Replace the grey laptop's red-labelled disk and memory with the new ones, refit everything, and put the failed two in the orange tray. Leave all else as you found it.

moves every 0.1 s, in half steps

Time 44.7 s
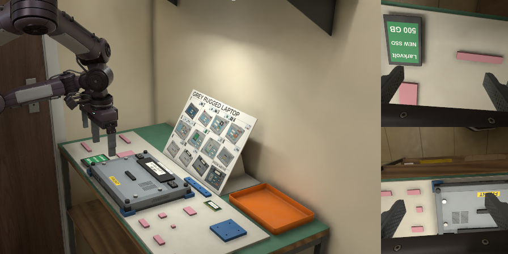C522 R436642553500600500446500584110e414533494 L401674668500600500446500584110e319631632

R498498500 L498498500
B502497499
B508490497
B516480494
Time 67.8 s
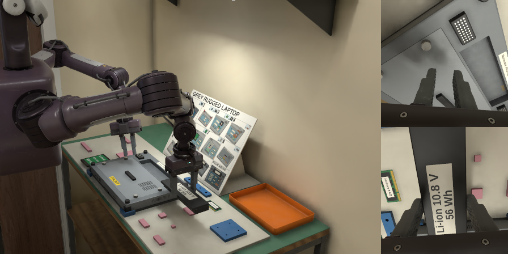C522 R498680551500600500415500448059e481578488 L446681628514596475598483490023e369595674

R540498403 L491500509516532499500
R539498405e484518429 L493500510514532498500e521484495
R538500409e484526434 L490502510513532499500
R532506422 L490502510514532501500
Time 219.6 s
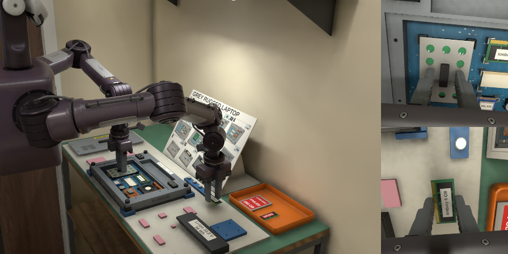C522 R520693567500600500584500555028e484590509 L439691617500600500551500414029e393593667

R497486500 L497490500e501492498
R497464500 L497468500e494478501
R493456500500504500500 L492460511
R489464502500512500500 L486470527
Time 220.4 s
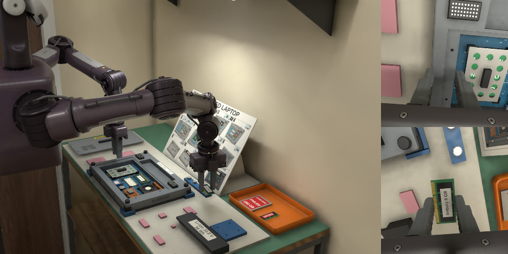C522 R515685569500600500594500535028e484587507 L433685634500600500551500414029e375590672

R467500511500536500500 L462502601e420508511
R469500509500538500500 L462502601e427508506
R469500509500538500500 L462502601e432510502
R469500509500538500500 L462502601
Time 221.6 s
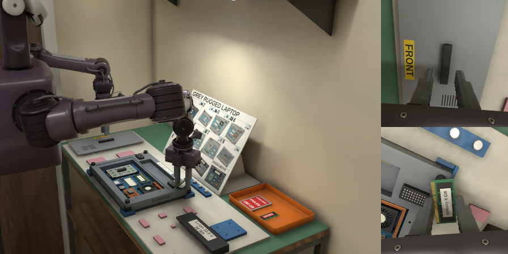C522 R495686578500600500586500448028e484590509 L411687696500600500551499414029e343597673

R469500509500538500500e498496513
R470500511500538500500e499502512
R469500509500538500500e499504512
R470498511500538500500e497496515
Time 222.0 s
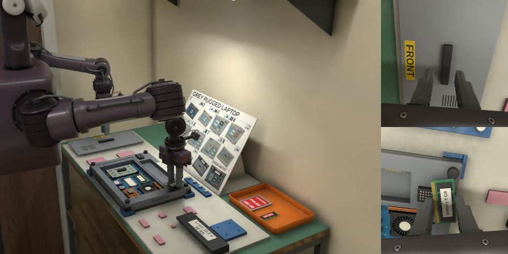C522 R488686581500600500567500426028e484590511 L411687696500600500551500414029e343597673

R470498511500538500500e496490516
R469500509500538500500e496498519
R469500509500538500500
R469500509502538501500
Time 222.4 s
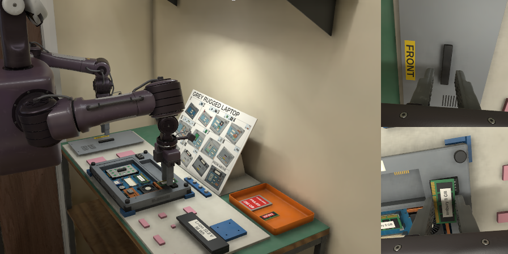C522 R481686584500600500543500410028e483589514 L411687696500600500551500414029e343597673

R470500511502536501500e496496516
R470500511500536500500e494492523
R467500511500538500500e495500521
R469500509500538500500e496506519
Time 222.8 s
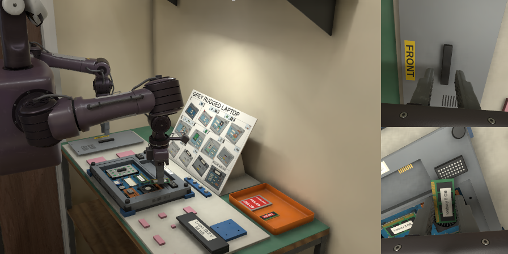C522 R476686586500600500519500402028e482589517 L411687696500600500551500414029e343597673

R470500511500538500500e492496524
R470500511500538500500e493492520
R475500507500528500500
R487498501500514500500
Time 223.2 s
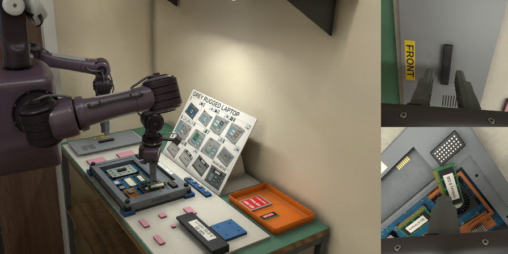C522 R469686589500600500492500400000e481588521 L411687696500600500551500414029e343597673

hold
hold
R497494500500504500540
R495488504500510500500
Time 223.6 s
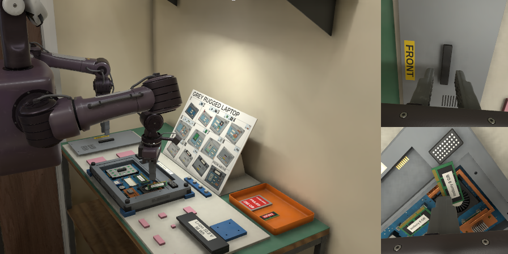C522 R469686589500600500489500401000e481588521 L411687696500600500551500414029e343597673

R491490509500520500500
R486496512500528500500e492496521
R484500516500534500500e488490526
R484498518500536500500e491496523
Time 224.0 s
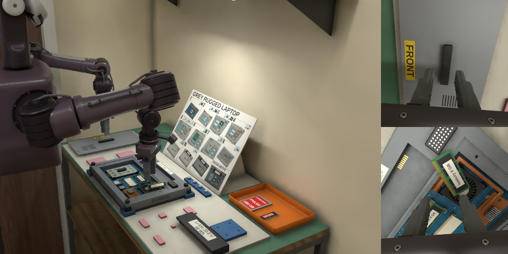C522 R467685592500600500471500404040e480587524 L411687696500600500551500414029e343597673

R484498518500536500500
R483498517500536500500
R483500517501538498500e488498526
R486500517501538498500e486490527
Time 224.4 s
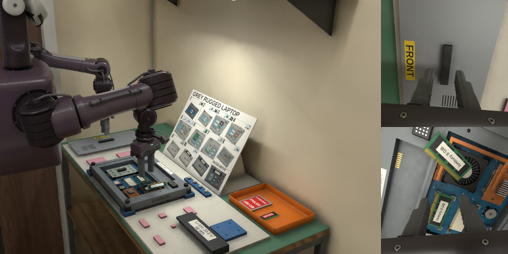C522 R463685597500600500442500418040e478588529 L411687696500600500551500414029e343597673

R484498518500536500500e489498522
R483498517502536501500e491512523
R483498517502536501500e489502522
R486500517500536500500e485492524
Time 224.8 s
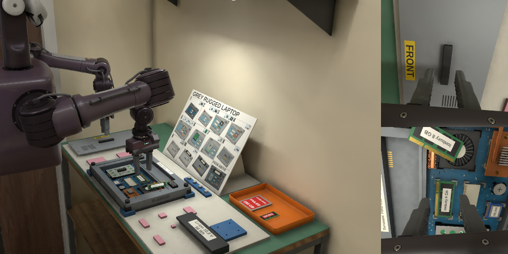C522 R460685601500600500424500435040e476588533 L411687696500600500551500414029e343597673

R488498513500530500500
R490498510500520500500
R495498504500510500500
hold
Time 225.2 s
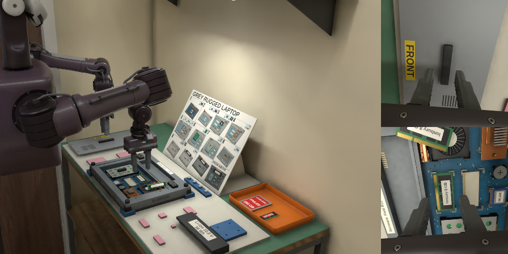C522 R458685604500600500414500448040e474588536 L411687696500600500551500414029e343597673

hold
hold
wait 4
R500518497
R500536497501500498500
